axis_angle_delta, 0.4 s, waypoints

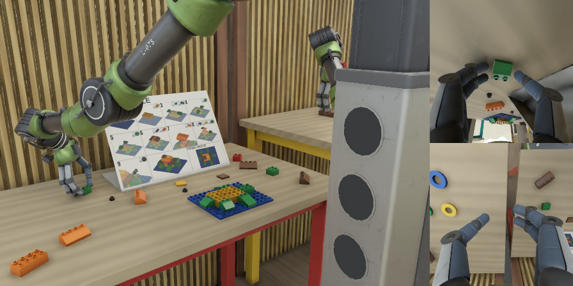R 513 -378 221, -1 0 -100, -30 95 0, 41, tips 0 -30 145, 12 29 147, -12 29 147. L 635 448 22, -14 -28 -95, 79 -61 7, 43, tips 0 31 145, 12 -29 146, -12 -30 147. Base. Camera -451 475 438, 88 -38 -27, -40 -92 -1

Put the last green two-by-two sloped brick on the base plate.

right position: 0.0 0.0 0.0; gripper: 4.2; thumb: 0.0 0.0 0.0; index: 0.0 0.0 0.0; middle: 0.0 0.0 0.0
left position: 0.0 0.0 0.8; rotation: -0.03 0.14 -0.99 0.5; gripper: 4.5; thumb: 0.0 0.0 0.0; index: 0.0 -0.3 0.1; middle: 0.0 0.0 0.0
base: 0.0 0.0 0.0
